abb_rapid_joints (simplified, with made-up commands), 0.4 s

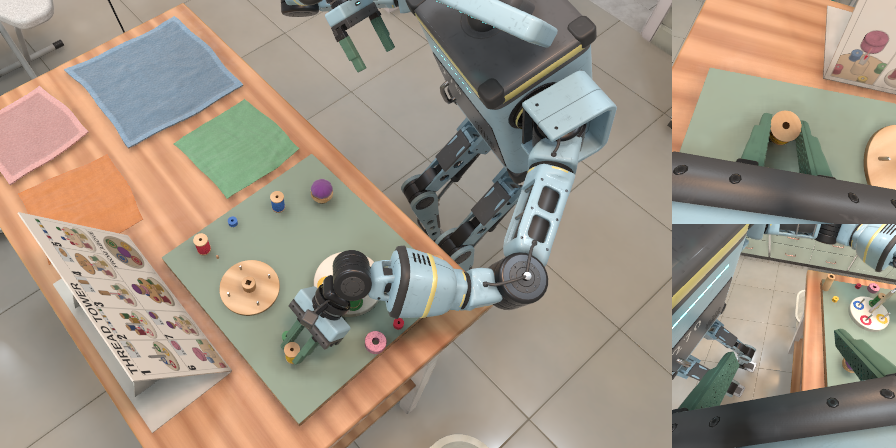R joints 101 32 -33 123 -61 89 -30, 326 -61 275, -21 74 -64, 83 48 28, 110. L joints 99 47 -66 80 -133 68 46, 718 385 56, 66 16 -73, 23 -97 0, 28. Torso joints 416. Base. Camera 816 772 1202, -22 -46 -86, -90 43 0
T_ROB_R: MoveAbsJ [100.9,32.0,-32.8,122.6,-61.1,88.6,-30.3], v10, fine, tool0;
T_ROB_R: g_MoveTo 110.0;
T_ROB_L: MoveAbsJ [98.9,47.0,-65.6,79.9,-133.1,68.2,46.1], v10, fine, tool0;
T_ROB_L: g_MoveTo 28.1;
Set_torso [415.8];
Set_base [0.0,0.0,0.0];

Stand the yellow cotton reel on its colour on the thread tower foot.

T_ROB_R: MoveAbsJ [100.9,32.0,-32.7,122.6,-61.0,88.6,-30.3], v10, fine, tool0;
T_ROB_L: MoveAbsJ [104.4,43.5,-67.0,82.0,-135.9,79.4,55.8], v150, fine, tool0;
T_ROB_L: g_MoveTo 19.2;
